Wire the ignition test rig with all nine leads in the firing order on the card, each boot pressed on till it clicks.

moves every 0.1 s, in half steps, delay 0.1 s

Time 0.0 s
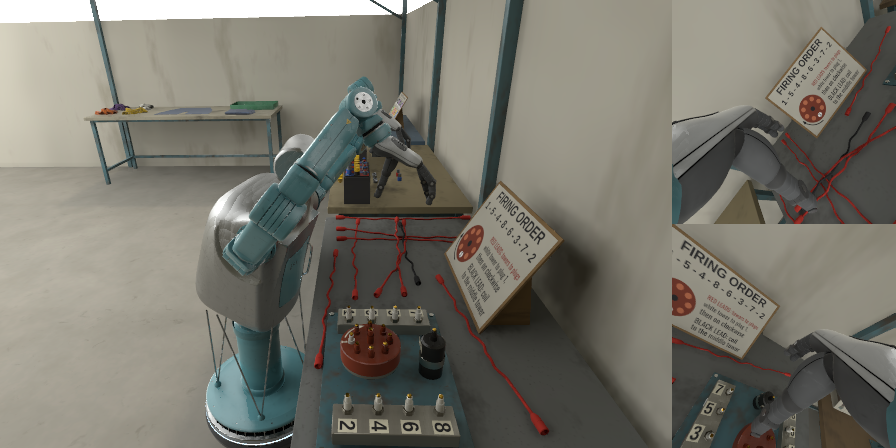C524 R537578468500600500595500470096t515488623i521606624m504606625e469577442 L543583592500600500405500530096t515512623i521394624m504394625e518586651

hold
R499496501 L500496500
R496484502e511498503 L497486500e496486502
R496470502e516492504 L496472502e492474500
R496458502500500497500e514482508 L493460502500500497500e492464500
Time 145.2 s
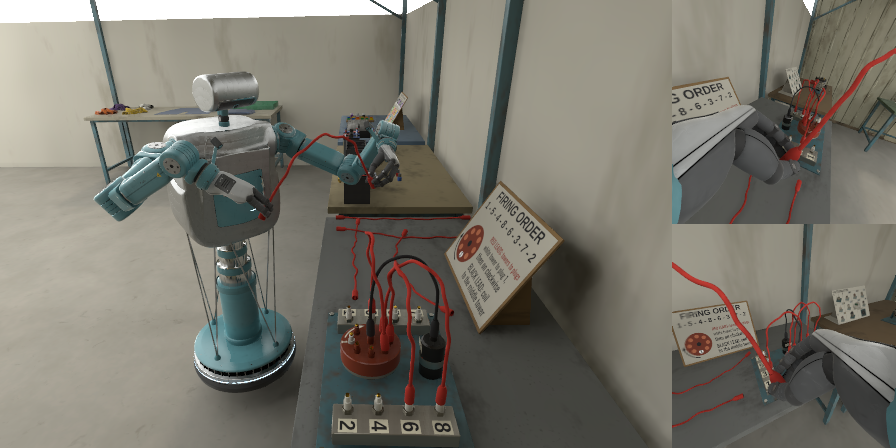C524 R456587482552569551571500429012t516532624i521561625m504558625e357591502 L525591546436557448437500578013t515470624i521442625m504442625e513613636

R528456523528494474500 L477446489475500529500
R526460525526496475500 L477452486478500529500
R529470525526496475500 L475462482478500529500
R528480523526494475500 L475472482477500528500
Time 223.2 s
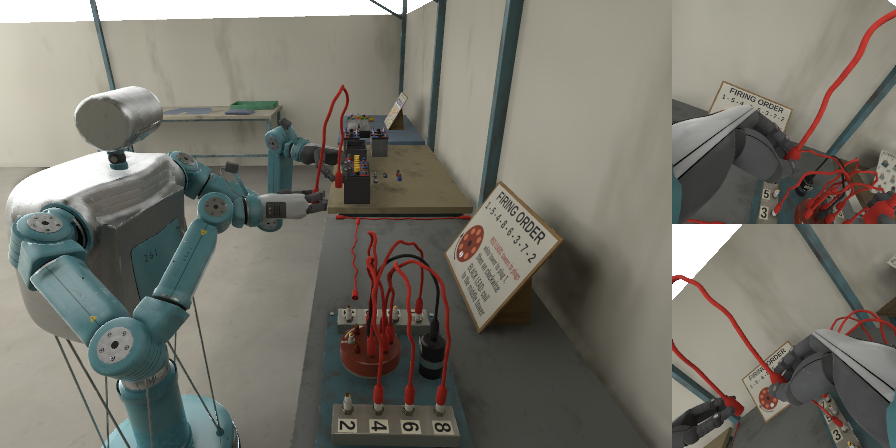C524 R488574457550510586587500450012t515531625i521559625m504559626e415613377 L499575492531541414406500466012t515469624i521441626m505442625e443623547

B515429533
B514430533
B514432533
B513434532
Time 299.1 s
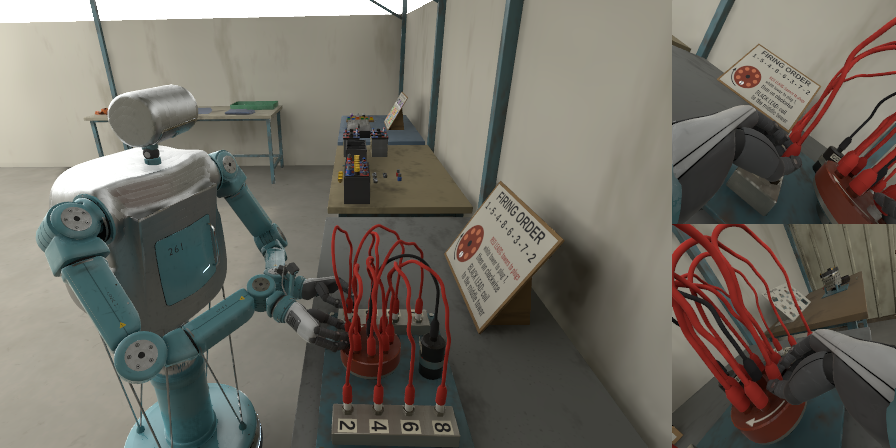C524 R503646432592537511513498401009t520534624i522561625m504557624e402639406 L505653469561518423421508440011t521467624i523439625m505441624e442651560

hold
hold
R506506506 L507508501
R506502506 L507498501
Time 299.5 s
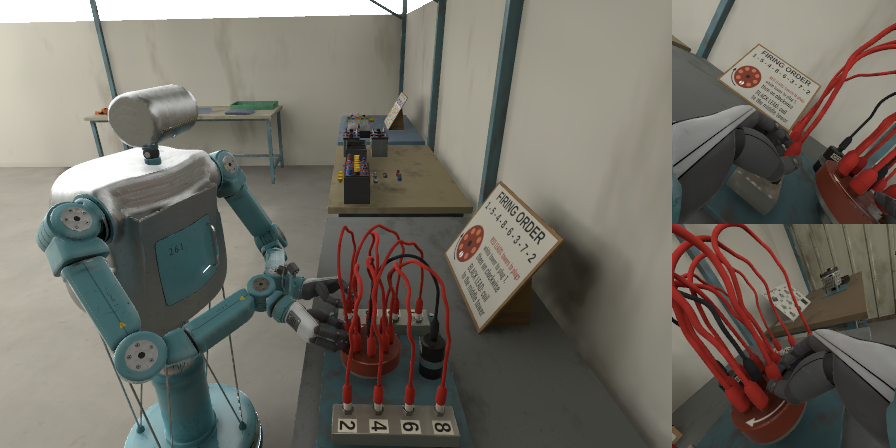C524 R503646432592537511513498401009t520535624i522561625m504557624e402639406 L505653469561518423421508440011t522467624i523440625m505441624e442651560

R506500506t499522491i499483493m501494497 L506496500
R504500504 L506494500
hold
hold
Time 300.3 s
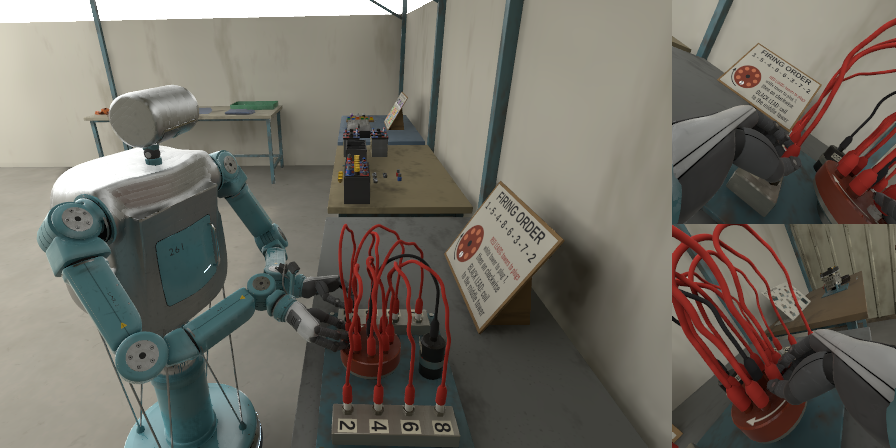C524 R503646432592538511513498401011t519535623i523562625m504561623e402639406 L505652469560520423421508440012t519467624i523440625m505441624e442651560

Ri497482493m501512504
R503502500i497481493m501511503
Rt502520492m500510501
Rm499508499 Lt501475490i497516494
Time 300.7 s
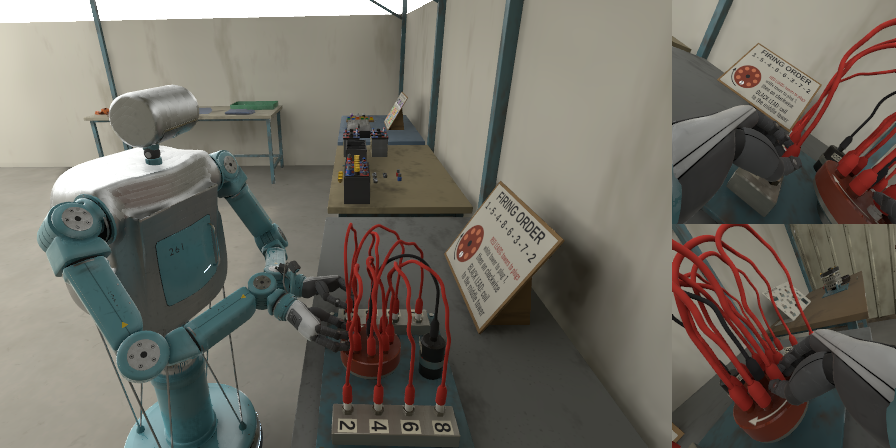C524 R504646432592537511513498401016t518536623i521563626m504572626e402639406 L505652469560520423421508440012t519467624i523440625m505441624e442651560

Rm499508499
Rm499510500
hold
hold
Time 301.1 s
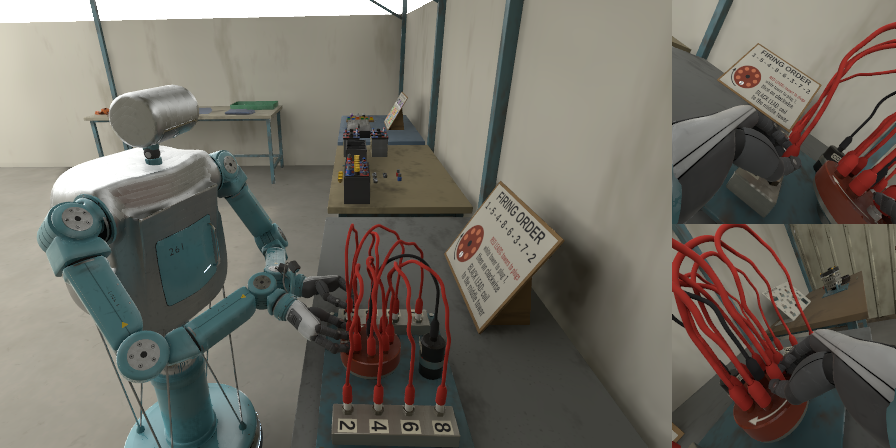C524 R504646432592537511513498401018t518537623i520563626m503577624e402639406 L505652469560520423421508440012t519467624i520440625m505441624e442651560

hold
hold
R500500500
R499498501
R500498503 L504498501
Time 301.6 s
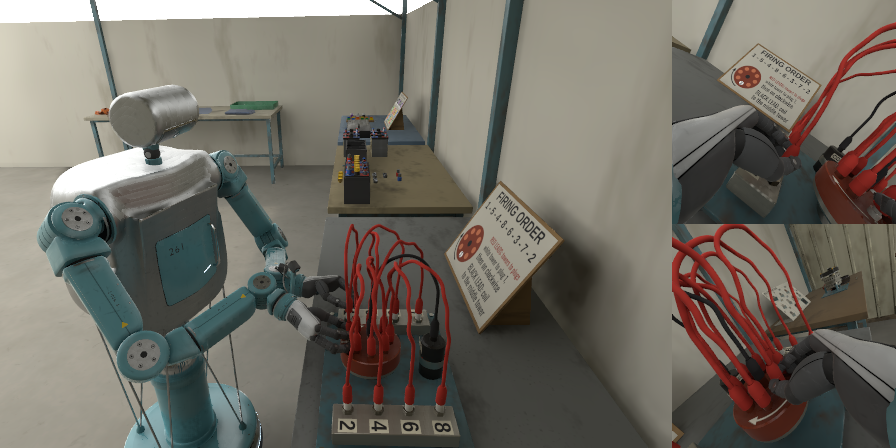C524 R503646432592538511513498401019t518537623i520563626m503579625e402639406 L505652469560520423421508440012t519467624i520440625m505441624e442651560

R500500506
hold
hold
R500500503
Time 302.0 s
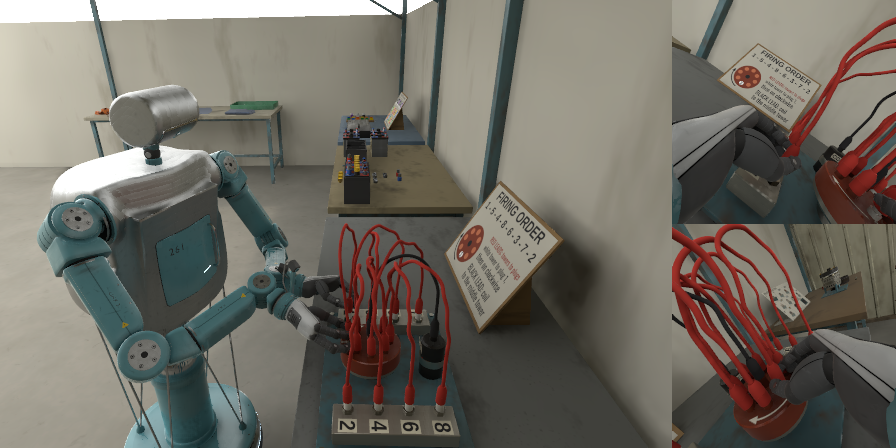C524 R503646433592538511512498401019t517538623i520564626m503580625e402639407 L505652469560520423421508440012t519467624i520439625m505441624e442651560

hold
hold
Ri500487496m501493502
hold
hold
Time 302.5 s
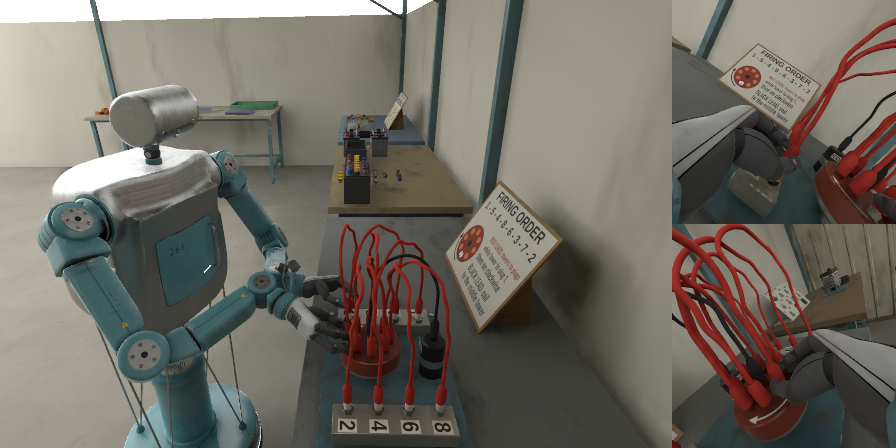C524 R503646433592538511512498401018t517539622i521565626m503577626e402639407 L505652469560520423421508440012t519467624i520439625m505441624e442651560

Rt503516493i499485495
Ri499484495 Lt502475490
Rt503515494
hold
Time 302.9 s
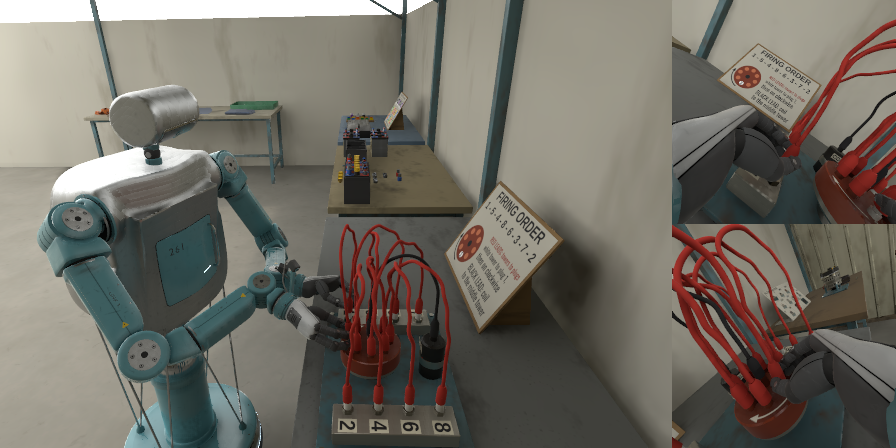C524 R503646433592538511513498401015t518540622i521566627m504573627e402639407 L505652469560520423421508440012t520467624i520439625m505441624e442651560

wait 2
R503500500
R504500498
R504502498
R504504498
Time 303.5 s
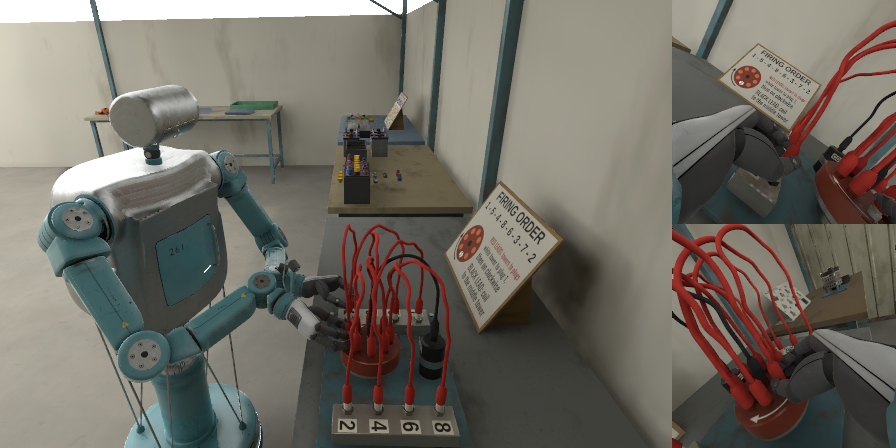C524 R504646433592538511513498401015t518540622i521566627m504573627e402639407 L505652469560520423421508440012t520467624i520439625m505441624e442651560

R503506500
R503508500m500499500
R503508500m500498501
Ri499486496m500497501
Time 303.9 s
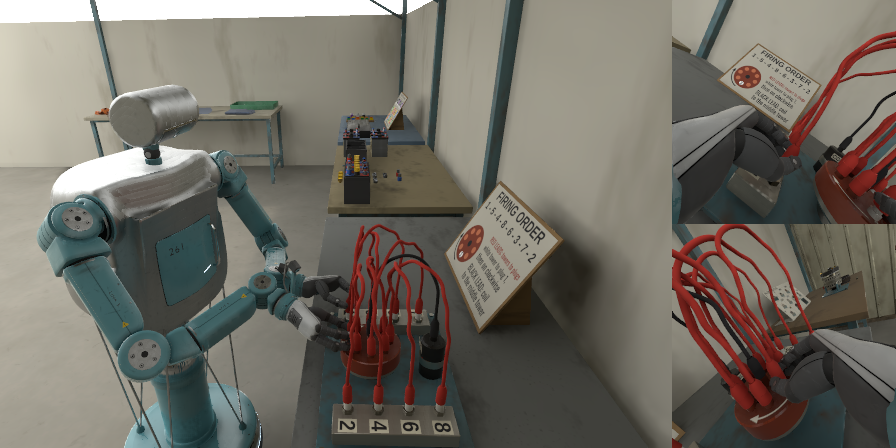C524 R504646433592537511513498401014t519540622i521566627m504572627e402639407 L505652469560520423421508440012t520467624i520439625m505441624e442651560

hold
Rt500515494m501497500
hold
hold
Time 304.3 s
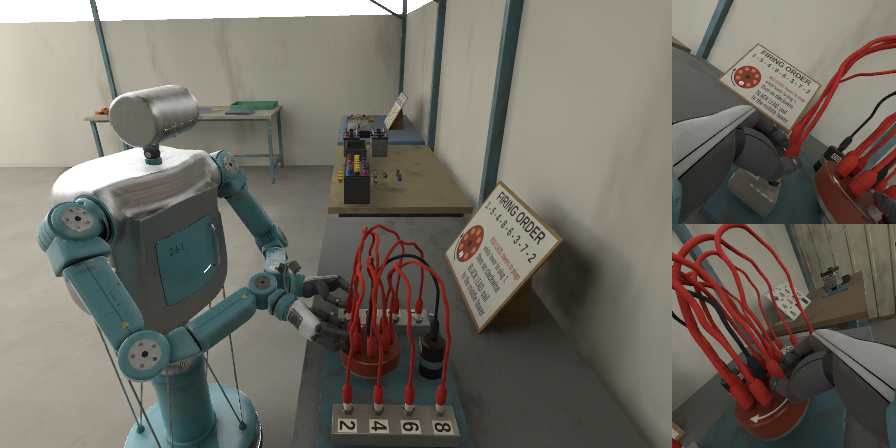C524 R504646433592537511513498401012t520540622i520567627m505569628e402639407 L505652469560520423421508440012t520467624i520439625m505441624e442651560

R501504499t500512495i499488497
R500502500t500505498i500495499
Rt500499500i500501500m500501500
R499502499t500499500m500502500
R496500499t500498500i500501500m500503500
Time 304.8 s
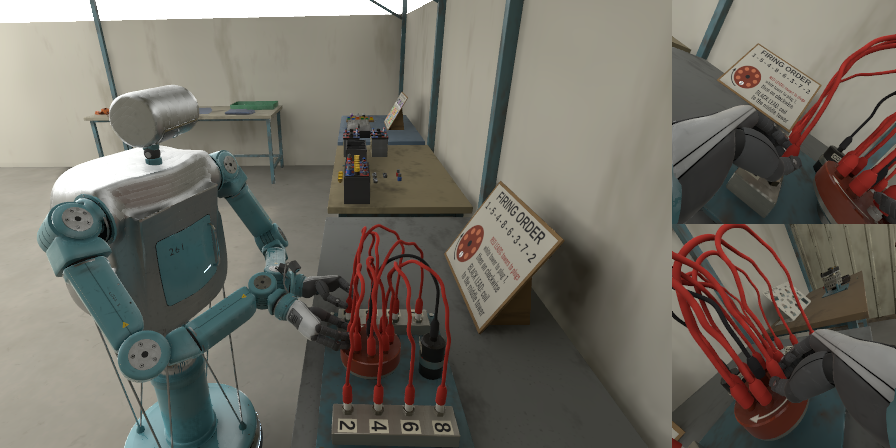C524 R504646433592538511513498401015t520539622i520569627m505569628e402639407 L505652469560520423421508440012t520467624i520439625m505441624e442651560

R494500500t500498500i500502500m500503500
Rt500495500i500504499m500504499
Rt498492501i500501499m500500499
Rt497491502i500499499m499497499
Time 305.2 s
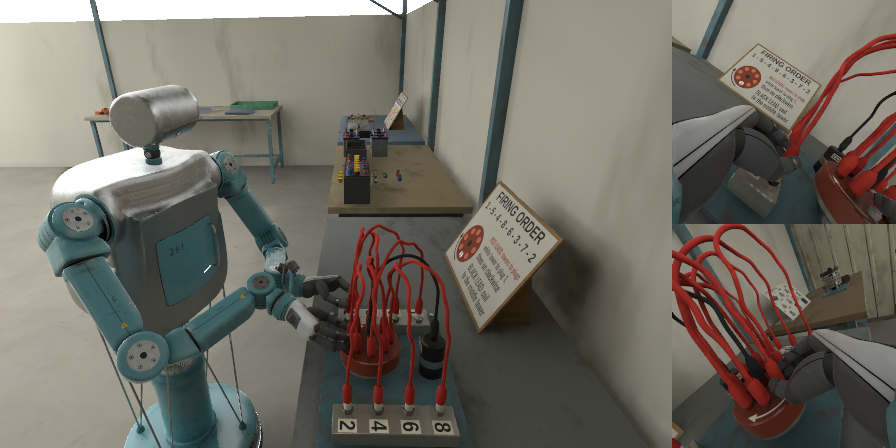C524 R503646433592538511513498401022t520535623i521571626m505573627e402639407 L505652469560520423421508440012t520467624i520439625m505441624e442651560

Rt497493502i500498500m499496499
Rt497495501i501498500
R501498499t498499500m500498499
R503494497i500496499m500497499
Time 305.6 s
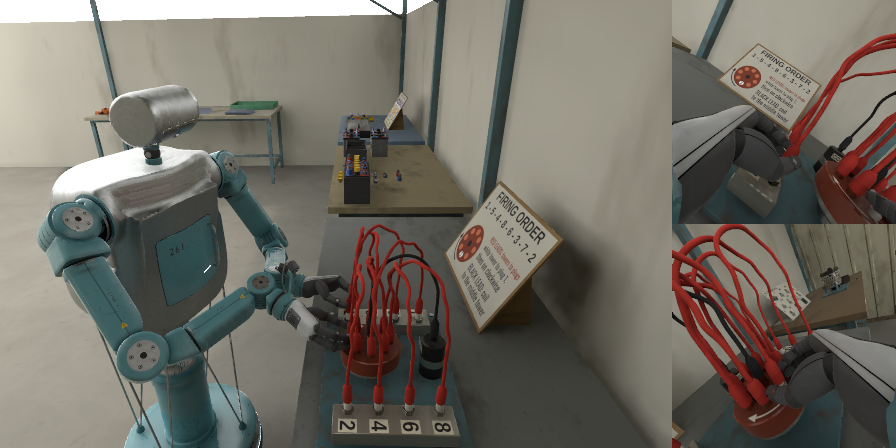C524 R503646433592538511513498401028t516527624i521570626m504569626e402639407 L505652469560520423421508440012t520467624i520439625m505441624e442651560

R504490498i500495499
R504486498i500497499
R503482500503500500500i500498500
R501482499i500498500
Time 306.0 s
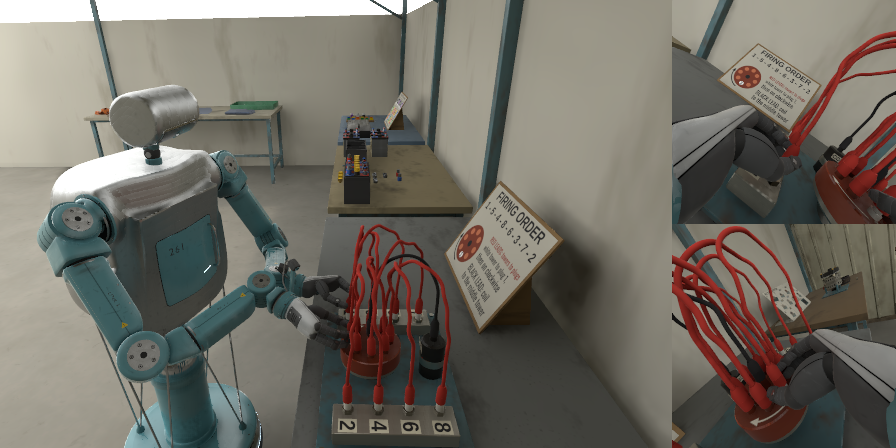C524 R504644432592538511513498401025t515527624i521567625m504567625e402638406 L505652469560520423421508440012t520467624i520439625m505441624e442651560

R500486500
R500492500
hold
hold
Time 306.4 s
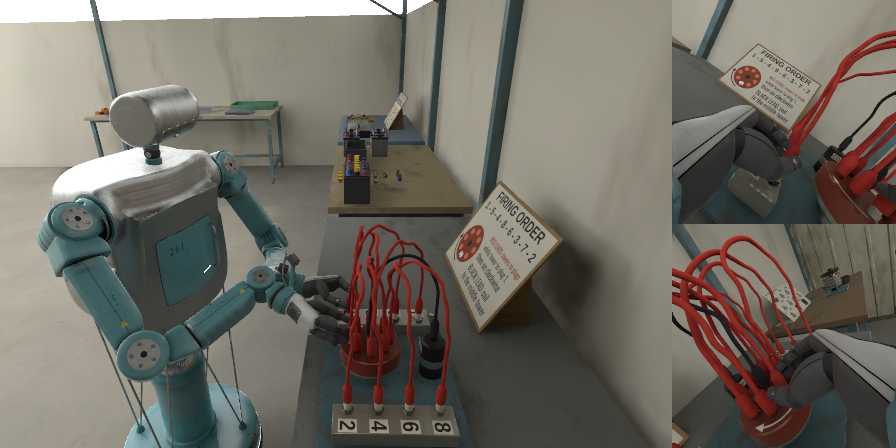C524 R504641432592538512513499401024t515527624i521566625m504567625e403638406 L505652469560520423421508440012t520467624i520439625m505441624e442651560

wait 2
R501502501
hold
R501502501
hold
Ri499500500
hold
Rt500503500i500499500m500497500
R504500501t500504500i501499500m500495500e506494494
R507500501t500504500
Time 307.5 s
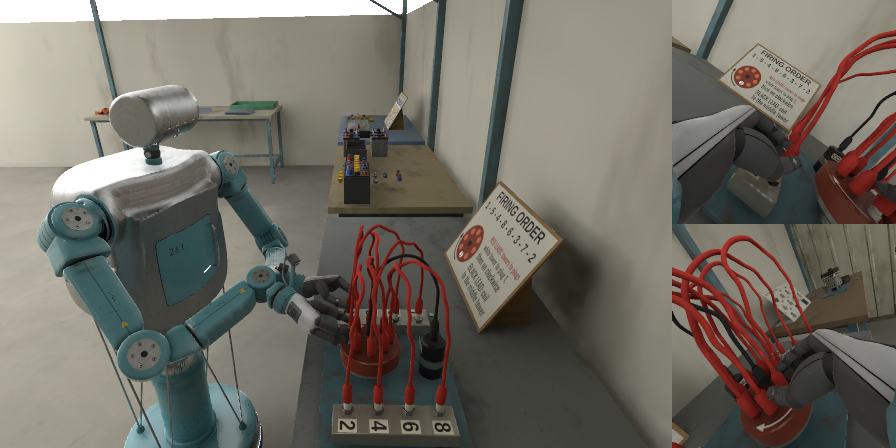C524 R504641432592537512513499401022t515529624i521566626m504565625e403638406 L505652469560520423421508440012t520467624i520439625m505441624e442651560

R506500500t500504500m500501500
Rt500504500
Rt500504500
Rt500504500 Lt503475490i501516494m499504499
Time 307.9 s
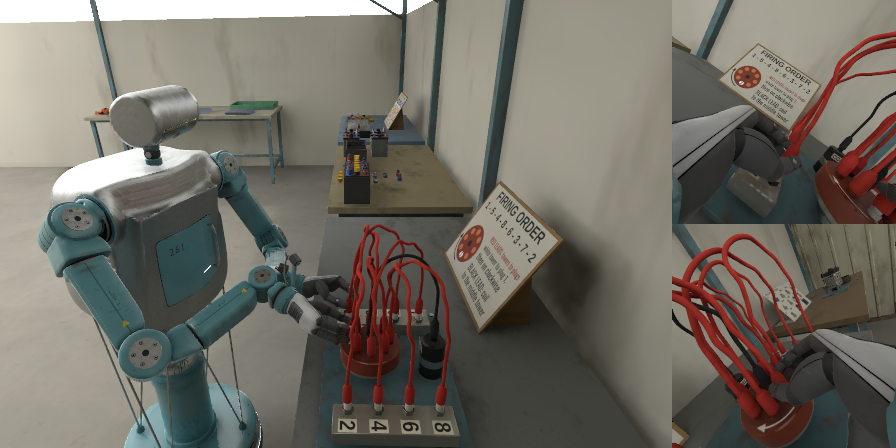C524 R504641432592538512513499401017t516534624i521565626m504565625e404637406 L505652469560520423421508440012t520467624i520439625m505441624e442652560

Rt500504500
Rt500504499i499495499m500498500
Rt501511496i499490497m500495498 Lt502474489i498514495m500503499
Rt501518492i499485495m500492497
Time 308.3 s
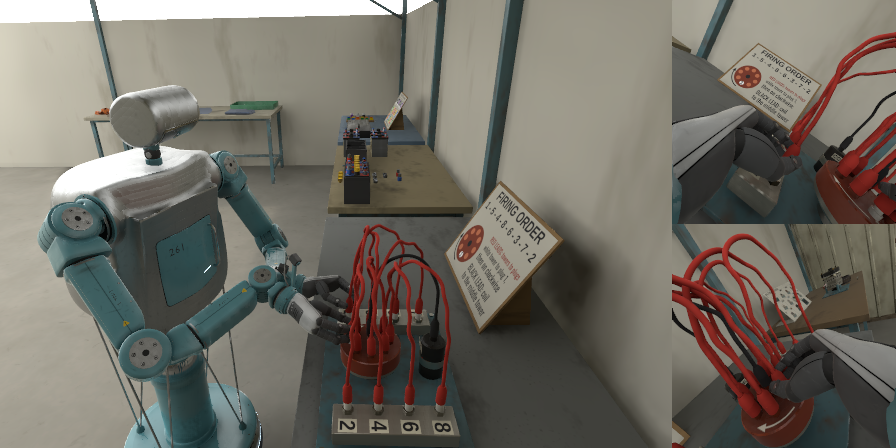C524 R504641432592538512513499401014t516536624i521565626m504565625e404637406 L505652469560520423421508440011t521467624i523440626m503441624e442652560

hold
Rt502518493m501493498 Li499516494
hold
R500496500
